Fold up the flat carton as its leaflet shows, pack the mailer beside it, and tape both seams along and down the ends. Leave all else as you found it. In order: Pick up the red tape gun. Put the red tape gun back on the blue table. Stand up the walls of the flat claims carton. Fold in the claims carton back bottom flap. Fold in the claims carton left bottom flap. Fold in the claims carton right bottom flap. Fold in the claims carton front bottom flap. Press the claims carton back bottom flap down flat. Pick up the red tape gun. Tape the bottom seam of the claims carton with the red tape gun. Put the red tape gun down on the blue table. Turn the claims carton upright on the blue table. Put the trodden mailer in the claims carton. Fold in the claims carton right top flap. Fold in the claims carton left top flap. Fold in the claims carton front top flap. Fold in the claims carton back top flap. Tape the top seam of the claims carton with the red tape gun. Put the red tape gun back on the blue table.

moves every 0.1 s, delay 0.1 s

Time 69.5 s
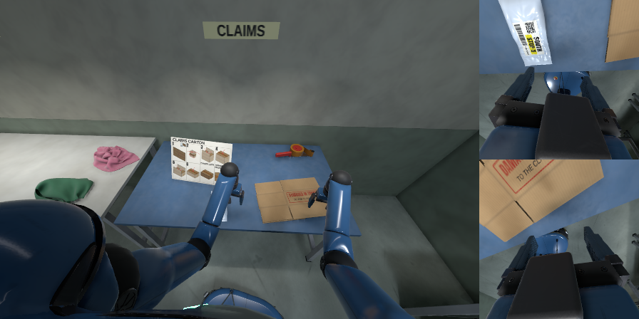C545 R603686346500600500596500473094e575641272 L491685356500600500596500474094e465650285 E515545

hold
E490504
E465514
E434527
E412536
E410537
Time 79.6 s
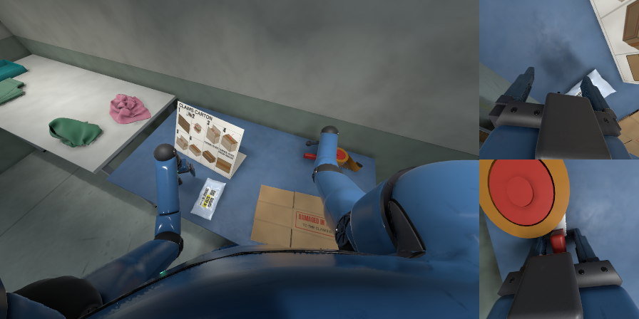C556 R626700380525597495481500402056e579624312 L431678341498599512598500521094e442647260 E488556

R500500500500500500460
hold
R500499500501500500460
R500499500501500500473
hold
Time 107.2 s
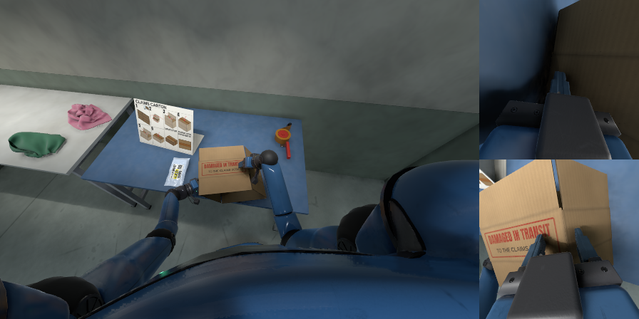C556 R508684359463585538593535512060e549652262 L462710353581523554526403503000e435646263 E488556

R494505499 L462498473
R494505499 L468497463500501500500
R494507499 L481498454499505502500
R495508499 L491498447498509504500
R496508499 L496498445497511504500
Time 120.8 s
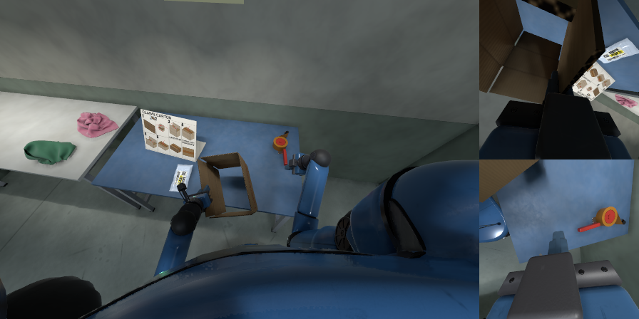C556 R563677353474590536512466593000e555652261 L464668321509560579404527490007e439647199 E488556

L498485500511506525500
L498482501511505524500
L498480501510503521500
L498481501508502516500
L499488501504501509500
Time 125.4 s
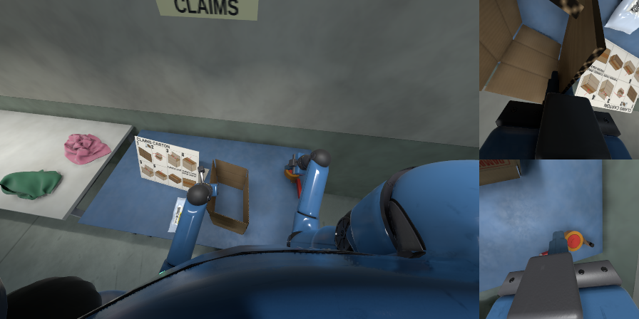C556 R563677353474590536512466593000e555652260 L467682329501585553400500502007e445652223 E488556

L500507500
hold
L500500501
hold
L500500499501499500540
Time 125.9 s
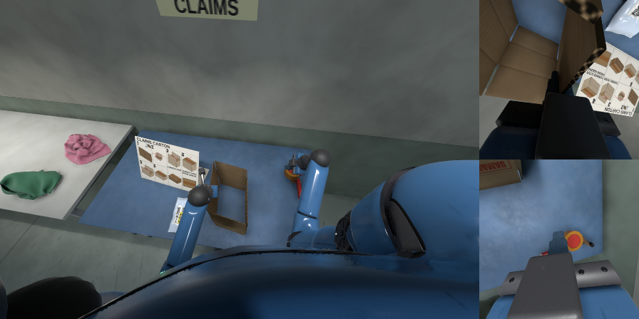C556 R563678353474590536512466593000e555652260 L467685329501585553400501502007e444652222 E488556

L500500499501499500540
L500500500500500500540
L500500500500500500536
hold
hold
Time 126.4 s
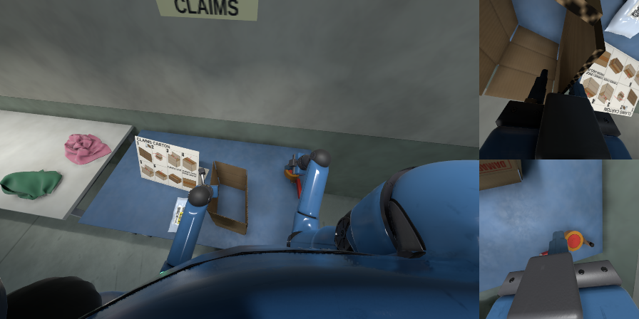C556 R563677353474590536512466593000e555652261 L467685329501585553400501501050e444652223 E488556

L500498499
L500489493
L500479487
L500471482
L500468480
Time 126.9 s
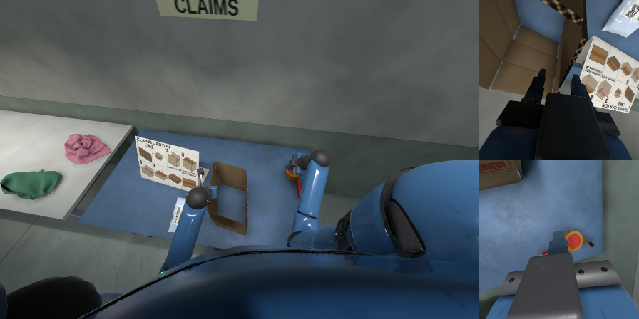C556 R563677353474590536512466593000e555652261 L467678325501585553400501501051e444652221 E488556

L499479487
hold
L500500500
hold
R497500501 L500499501500499499505
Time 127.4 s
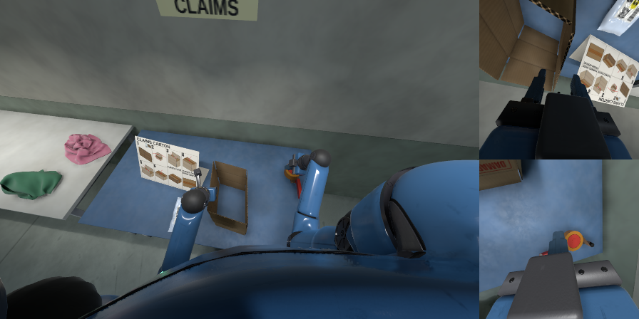C556 R563677353474590536512466593000e555652261 L467671320501585553400501501051e443652219 E488556

R484498505502500503500 L500493507499492495500
R470497510503500506500 L501486512498483490518
R458498515504499509500 L505483508498476487500
R451500519505498512500 L511483500498472485512
R449501518504498512500 L516484491498472483500
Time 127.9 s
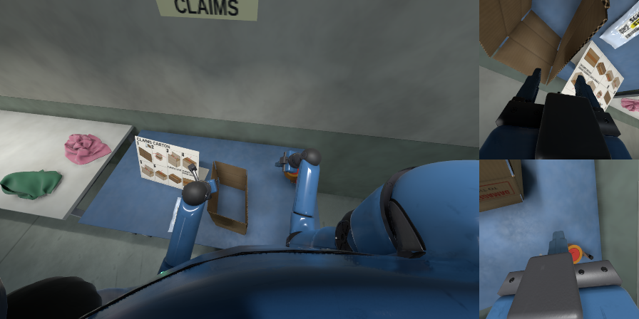C556 R548677359464584540515463592000e554652261 L468665324500586551405517472076e445653226 E488556

R449500517501498509500 L517486485497473481511
R450500516498497505500 L519488480496473480500
R451500514495496500500 L519490478495474479500
R452500512491497496500 L518495476494475478500
R453499510488497492500 L518499475493476478500
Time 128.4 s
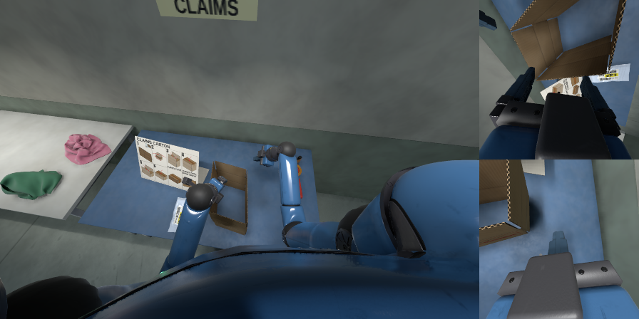C556 R520678368455582534513468594000e551651269 L478658314507588547444542429092e445653228 E488556

R454497507487497489500 L515505473491477478500
R455493502487498488500 L511511473491478478500
R463489496490499490500 L504517477493481482500
R473487493494499494500 L498520483494486487500
R486492494497499498500 L497513490497493493500
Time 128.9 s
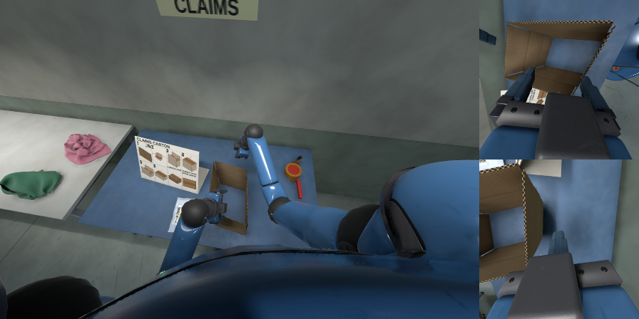C556 R497674369471595514506488599000e540644288 L484664300523589540494542410092e440651216 E488556

R497497498
L501500500500500500500
hold
hold
hold
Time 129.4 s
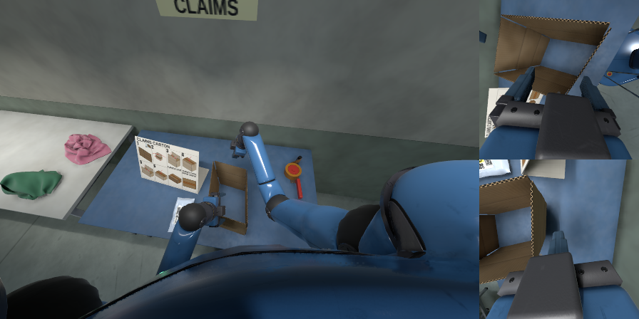C556 R494673368472595512505489599000e537643290 L483666299525588540499541409092e437650211 E488556

R502500494500504500500 L494500497500504500500
R506499489500508500500 L489499494500508500500
R507499488500508500500 L488499493500508501500
R506499490500507500500 L490500494500507501500
R504500494 L495500497499505500500
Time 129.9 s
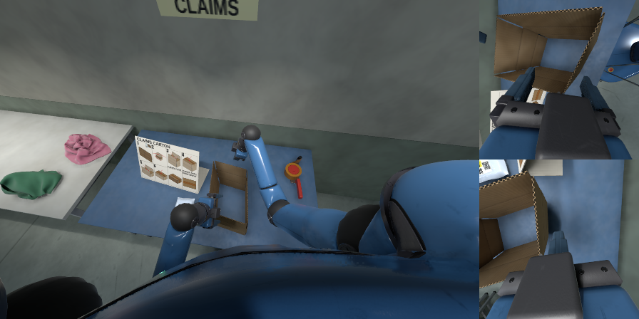C556 R497673364473595515515489598000e539645286 L479666297529588537490541409092e438650208 E488556

hold
L499500501
hold
R500502500 L501502499
R502514499500499500500 L505514498501498500500
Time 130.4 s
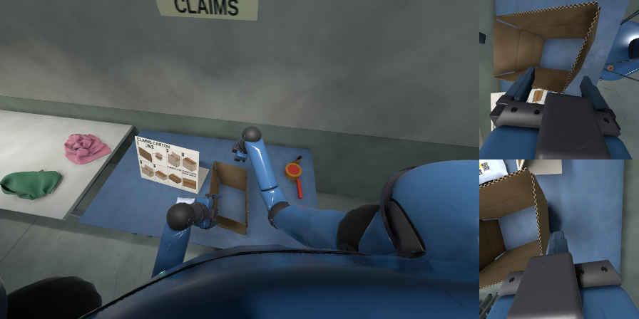C556 R498673363473595515517489598000e540646284 L478666296530589535487540409092e439650207 E488556

R504524496500498500500 L508524499501497501500
R502515490 L506516506
R499501486 L504502515500499500500
R498499483499499500500 L503497520
R498502482497499500500 L502498521
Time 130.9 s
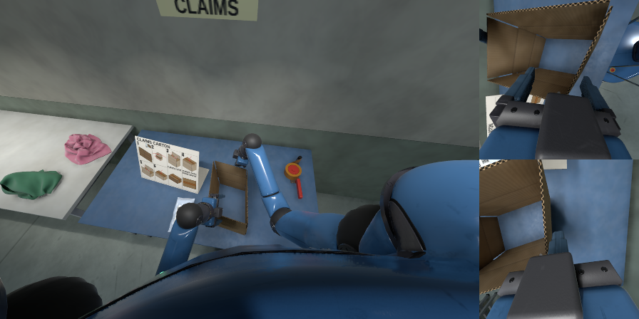C556 R498679359473595515515489598000e541648280 L481673301528589537490541409092e438650208 E488556

R498505482496499500500 L502501522498500501500
R497508481495498500500 L503505523496499503500
R498513481494498501500 L503510525493498505500
R499518482494498501500 L502514525491498506500
R500522485494498500500 L502517522491498506500
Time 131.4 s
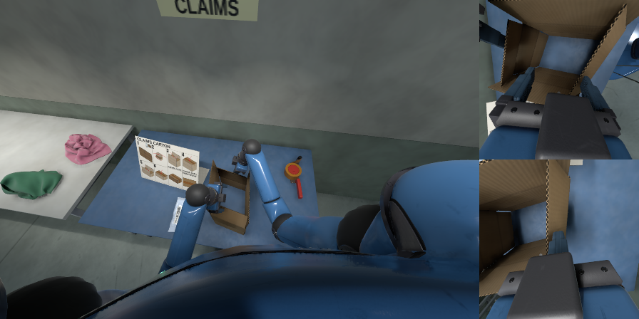C556 R497682349471595507513497599000e543649275 L483676313523593528489532406093e445653225 E488556

R500524488494498499500 L502519520491498506500
R500527492495499499500 L501522517492498506500
R500529495496499499500 L501525516492499507500
R501526497 L501529513491499507500
R501523499 L500532511491499507500
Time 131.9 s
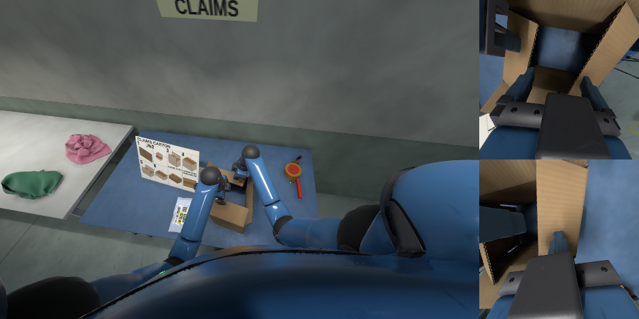C556 R496691346471596500510504599000e543650274 L483686323512599511488512401092e451652244 E488556

R501521500 L500533509493499506500
R501520500 L500533506495500505500
R499519500498500500500 L498537505498500504500
R499504507499500500500 L499503508499500500500
L499503508
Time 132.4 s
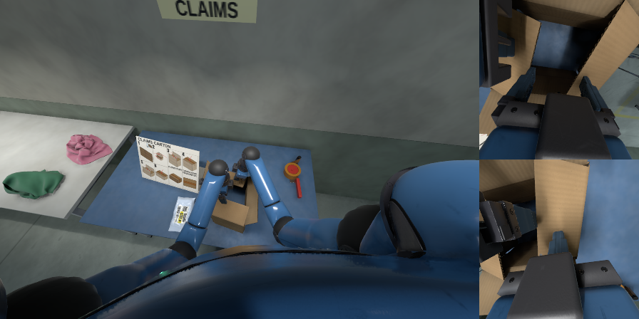C556 R496692347471596501510502599000e543650276 L483691325505600496488497401090e454650256 E488556

L500505509
hold
hold
R503507497 L499501502510499499500
R505508498498501501500 L497498503516499498500
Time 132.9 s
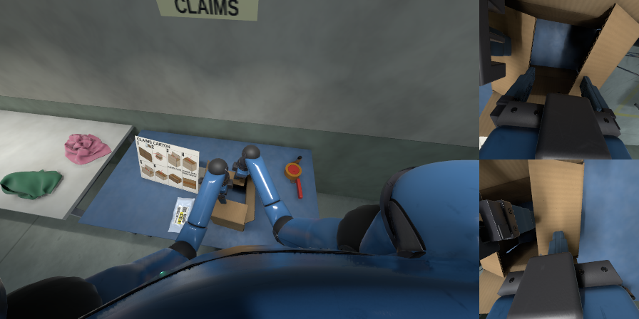C556 R497691346471596501510502599000e543650273 L484690324505600498488498401091e454649253 E488556

R507509497497502500500 L493499505513500497500
R508509498497502500500 L491503507507502498500
R508507499498502500500 L492505508502502499500
R507505500 L493505507499501499500
R505503500499501500500 L496504505499501499500
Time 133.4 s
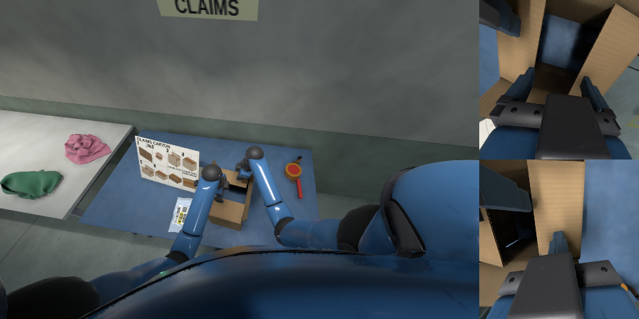C556 R501693346471596500513504599000e545650272 L480690326509599510486511402093e452651246 E488556

hold
hold
hold
R502503499499502500500 L501501501501502500500
R503504498499506500500 L502500503501506500500
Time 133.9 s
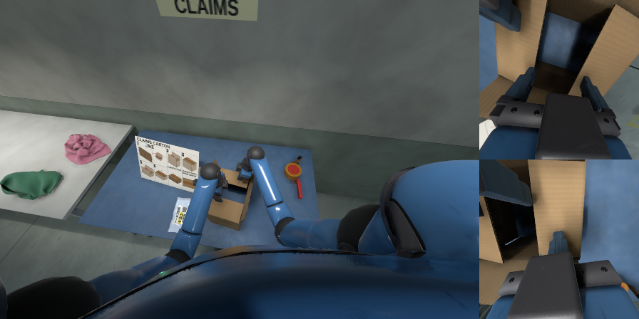C556 R501693346471596499514505599000e545650272 L479691327509599509485511402093e451651247 E488556

R504505497500509500500 L502500505501509500500
R504505498500508500500 L501501505500508500500
R503504498 L501503504499504501500
R501505498 L500505503
R500505499 L500507502499500501500
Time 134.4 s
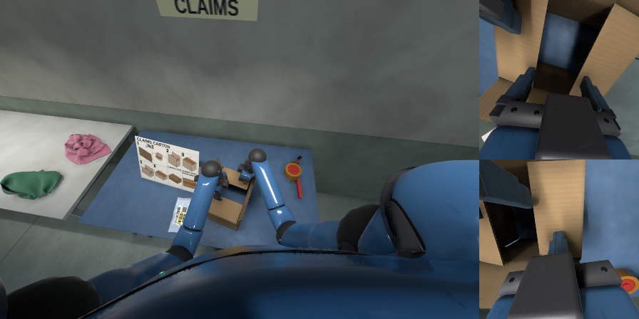C556 R503694345470596503525505597000e546651269 L480691329509599507475509404093e452650250 E488556

R501506498 L500507502499500502500
R501507498 L500506502499500502500
R501507498 L499506502499500501500
R501506499 L499506503499500501500
R501505499 L499507502499500501500
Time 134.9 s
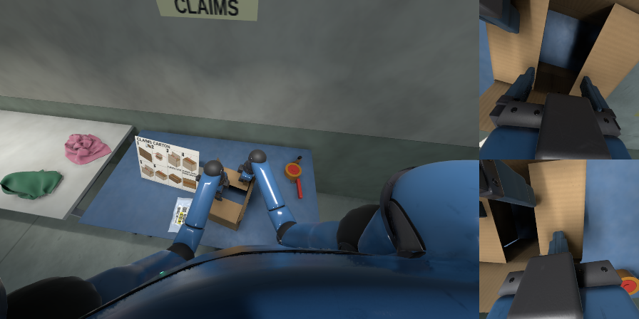C556 R503696345470596503524505597000e546651268 L479694329506600504475506403093e453650251 E488556

R500505499 L500506502499500501500
R501505498 L500506501
R501505498 L500507501500500501500
R500505498 L500507501
L500506501500501500500
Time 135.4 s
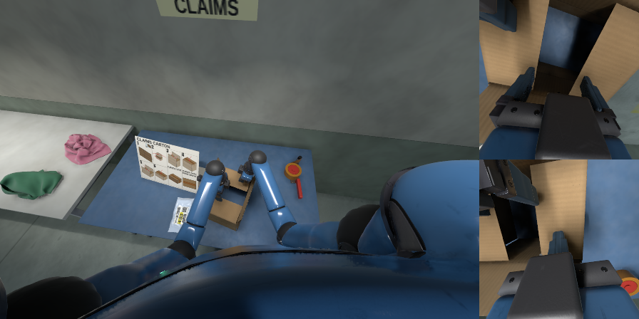C556 R503697344470595503525504597000e546651268 L479698329504600502475503403093e453649253 E488556

R500504498 L500506501500501500500
L500507501
L500507501
L500507500
L500505500
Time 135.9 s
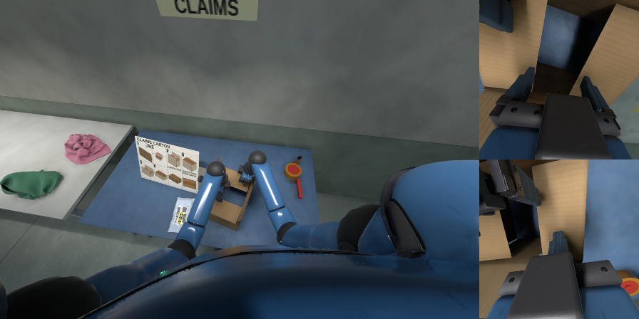C556 R503697344471596503525505597000e546651267 L479701330503600501474502403093e454649253 E488556

hold
R500501500
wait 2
R499502501500499500500 L500502500500498500500
R498502503500496500500 L500502499500495500500
R496502505500493500500 L500502498500493499500
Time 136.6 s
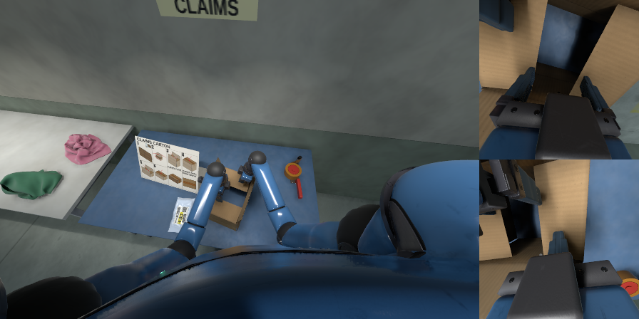C556 R503698344471596502523505597000e546651268 L479701330503600501476502403092e454649253 E488556

R494502507500491500500 L500502497500491499500
R493502507500489500500 L501501497500489500500
R492502507500488500500 L501501496500488500500
R492502506500489501500 L501501496500488499500
R492502506500490501500 L502501497500489499500
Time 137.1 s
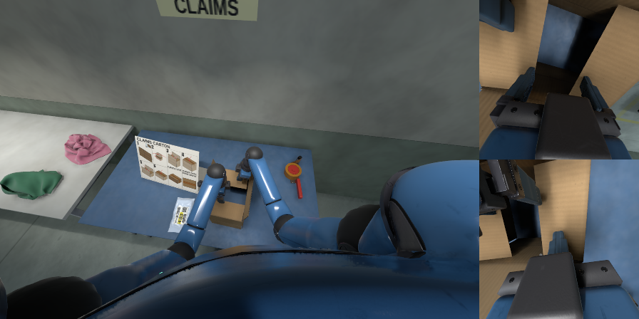C556 R501698347471596497506505600000e544650274 L479701328503600502493502400092e453650252 E488556

R495502504500493500500 L502501498500493499500
hold
hold
R504485496500500502500 L500501500500500500500
R509467490501501504514
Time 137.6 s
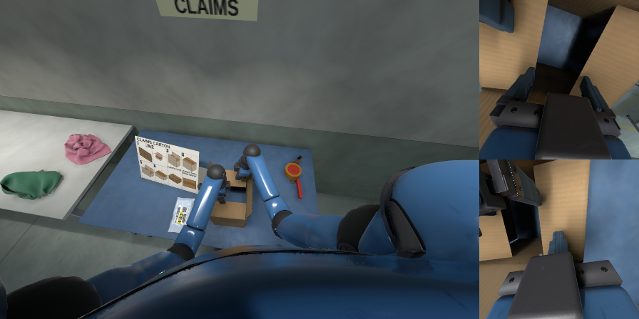C556 R499697348471596493496506600000e543649277 L480701328504600502504502400092e453650251 E488556

R514456486502503509513
R518451483502504514540
R525454480504505521540
R532464479507506526540
R538486477506506521540
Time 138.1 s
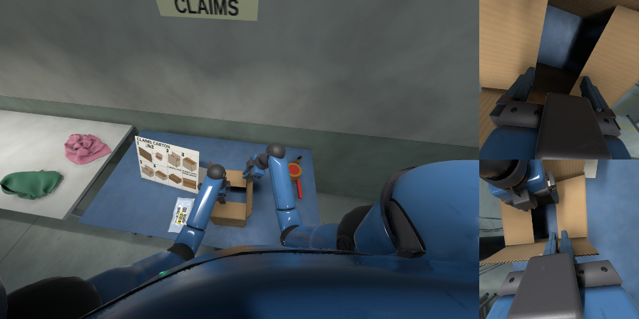C556 R510673339446584502503499600014e549652266 L480701327504600502504502400092e453650250 E488556

R539509475502504512540
R528522476498502501530
R512524480496500493500
R496512489496499494500
R485498497
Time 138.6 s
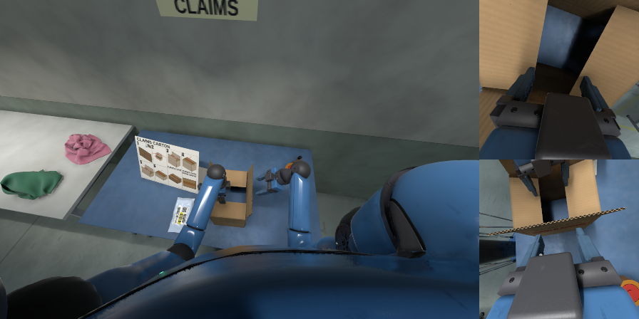C556 R523679327439579505508499600066e551652247 L480701328503600503504502400092e453650251 E488556

R481493501
R479496502
R477500502
R475504502
R475508502
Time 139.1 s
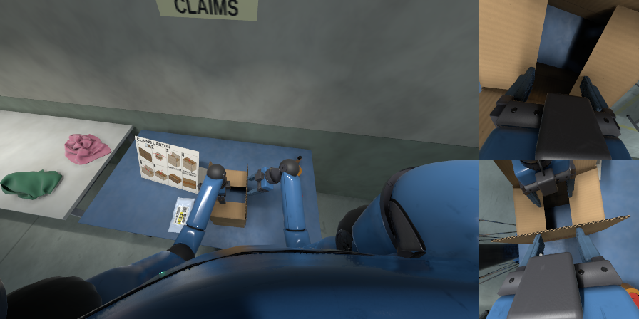C556 R512678327440580504507500600066e552653248 L480701328503600503504502400092e453650250 E488556

R475512502
R477518502
R481523502
R488524502
R494523501
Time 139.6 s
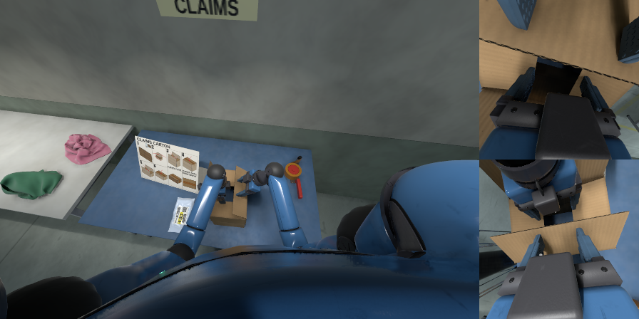C556 R500686328439579504507500600066e552653249 L480701328503600503504503400092e453650251 E488556

R499520500
R502518500
R503516500
R503515500 L499500501500499500500
R503511500 L497490510503493499500
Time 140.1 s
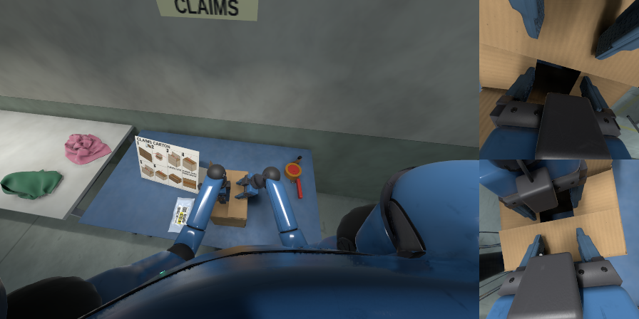C556 R499693328439579504507500600066e553653248 L480701328504600503504503400092e453650251 E488556

L496477518506485497484
L494465510510479494500
L492457496513475492471
L492456482513473490500
L491458473511472488468
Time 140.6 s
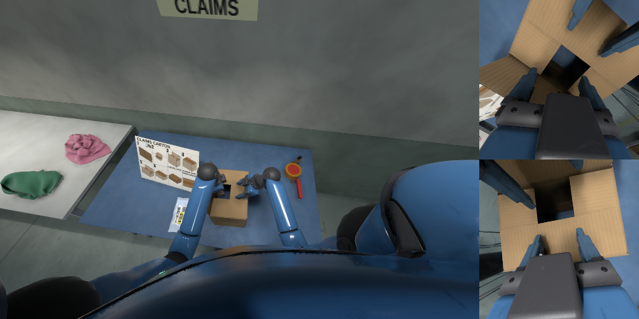C556 R499694329438579504507500600066e553653248 L477684330510597522540517410077e451651246 E488556

L490463468507471486500
L489468466504469485500
L486476466501467484500
L484487468498466483500
L482507477497467483500
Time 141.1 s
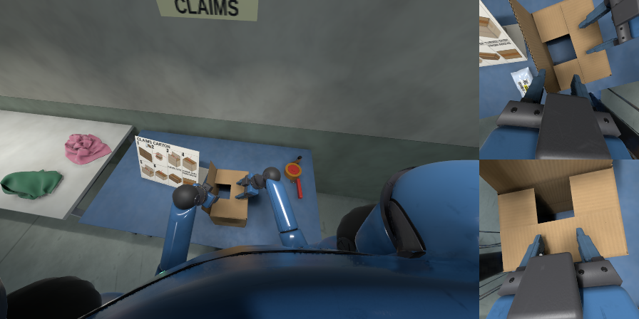C556 R499694329439579505507500600066e553653249 L470667311516590540587506451052e444652223 E488556

L480524488497471485500
L484530500497481491500
L491527507499491496500
L504513506
L515498502
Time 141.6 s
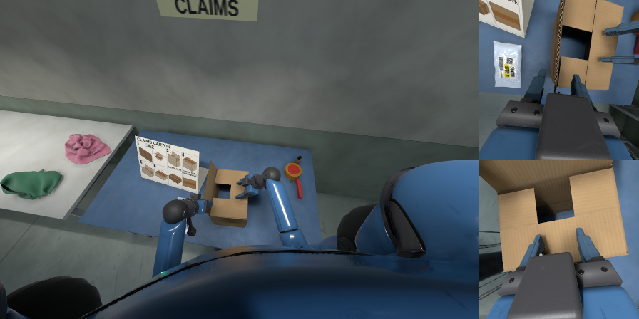C556 R499694329439579504507500600066e553653249 L463678308518588543598487486052e444650207 E488556

L520494500
L521498499
L522502500500500501500
L522505500500499502500
L522509500499499503500
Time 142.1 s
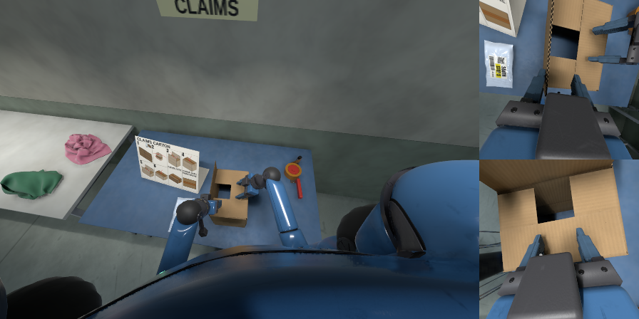C556 R499694329439579505507500600066e553653249 L474677307516588544598489487053e440650210 E488556

L522513500499499503500
L521517501500498502500
L519520501500498502500
L516523501499499503500
L513524501499499502500
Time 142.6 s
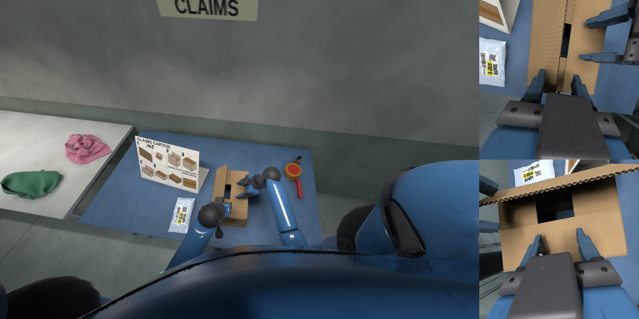C556 R499694329439579505507500600066e553653249 L484684307508589545599496490053e437651216 E488556

L509524502500499502500
L505522502500499502500
L503519502499499501500
L502517502499499500500
L501511502
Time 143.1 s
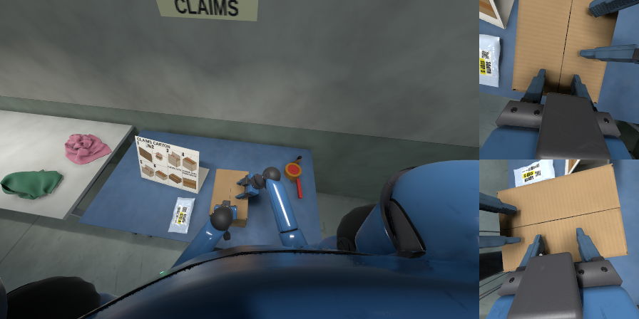C556 R499694329439579505507500600066e553653249 L488694307503589545600500493053e437652219 E488556

hold
hold
R516503503498508498500
R533500505496516497497 L500511502
R547502510494521496500
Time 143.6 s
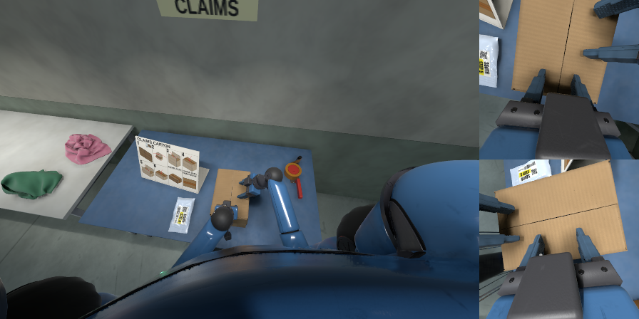C556 R504694329441580508515501599066e553653248 L489694307504589545600500492052e437651219 E488556

R555506515493524496496
R558512516493524496500 L497511501
R556514518493523496500
R555515519494523495500
R555517518494523495496
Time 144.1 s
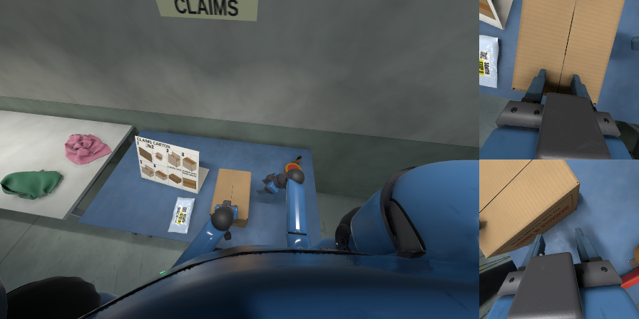C556 R533698337452585521555510583062e551652245 L488694307503589545600500492051e437652219 E488556

R555518518494522495500
R555519519494522494500
R555520519494523494500
R555521518494523494500
R554521518495523493500
